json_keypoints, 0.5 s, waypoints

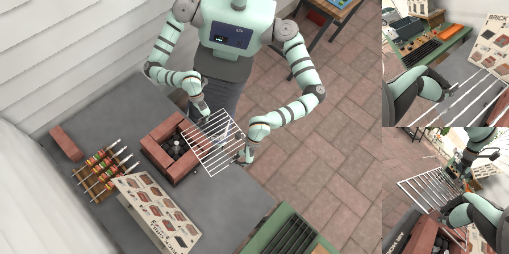R 447 -21 270, 1 0 -100, 65 76 1, 0, tips 13 34 104, 20 45 105, 5 45 105. L 607 163 268, 8 -51 -86, -73 -62 30, 0, tips 13 -33 104, 17 -44 104, 5 -45 106. Base. Camera 986 3 1295, -42 -6 -91, -26 96 6
{"right": {"points": [445.7, -21.7, 390.5, 440.0, -29.0, 270.4, 453.1, -13.8, 270.5], "thumb": [12.9, 34.3, 103.8], "index": [19.7, 44.7, 104.9], "middle": [5.0, 44.5, 105.1]}, "left": {"points": [597.0, 224.1, 370.9, 599.8, 157.0, 271.0, 614.4, 169.4, 265.1], "thumb": [12.6, -32.8, 104.1], "index": [16.7, -43.9, 104.4], "middle": [5.1, -44.9, 105.6]}, "base": [0.0, 0.0, 0.000]}

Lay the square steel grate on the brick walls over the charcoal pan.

{"right": {"points": [467.8, -125.0, 357.8, 462.6, -133.1, 237.8, 474.3, -116.8, 237.9], "thumb": [17.9, 67.2, 83.1], "index": [16.2, 28.9, 96.2], "middle": [3.8, 28.4, 95.4]}, "left": {"points": [597.2, 133.9, 340.5, 605.1, 67.0, 240.7, 618.8, 80.8, 234.5], "thumb": [16.8, -67.8, 82.2], "index": [16.0, -29.6, 97.2], "middle": [3.2, -27.4, 95.3]}}
